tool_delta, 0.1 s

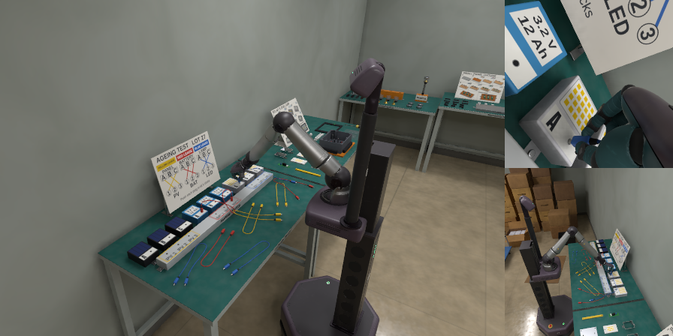R -75 967 1671, 16 91 38, -92 0 38, 0, tips 16 39 124, 16 60 126, 7 45 63, -10 43 56, -22 42 51. Base. Camera 1040, 0 47 88, 100 0 0

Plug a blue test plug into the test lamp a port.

R500500503500500500500t504529485i506469484m500500500r500500500l500500500 B500500500
